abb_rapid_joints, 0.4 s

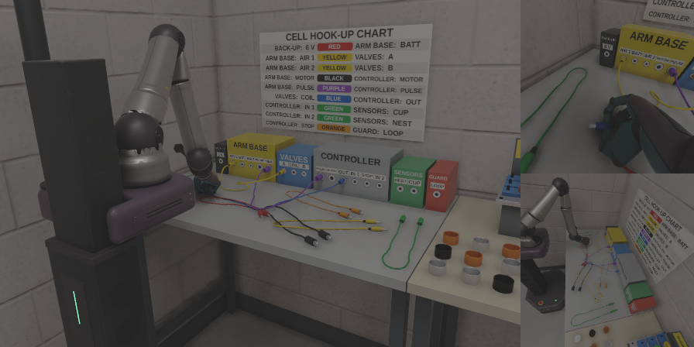R joints -27 52 -12 124 -25 -45 57, 461 199 4, -2 48 -88, 100 4 0, 2, tips 17 34 106, 25 57 108, 7 44 66, -10 40 59, -21 40 54. Torso joints 695. Base. Camera -580 -785 509, 79 54 -29, 56 -83 -4
MoveAbsJ [-27.2,52.5,-12.0,124.1,-24.9,-45.1,57.1], vmax, fine, tool0;
g_MoveTo 1.7;
Set_thumb [16.8,33.7,106.5];
Set_index [24.8,57.0,108.5];
Set_middle [6.6,43.8,66.4];
Set_ring [-10.1,40.0,58.9];
Set_little [-21.2,39.6,53.6];
Set_torso [694.7];
Set_base [0.0,0.0,0.0];

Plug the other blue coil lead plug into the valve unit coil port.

MoveAbsJ [-30.1,36.6,-15.4,128.0,-16.3,-28.2,64.8], vmax, fine, tool0;
g_MoveTo 0.0;
Set_thumb [20.7,52.7,94.5];
Set_index [22.8,38.0,95.4];
Set_middle [6.6,44.8,62.6];
Set_ring [-10.1,41.0,56.9];
Set_little [-21.2,40.6,51.6];
Set_torso [693.8];
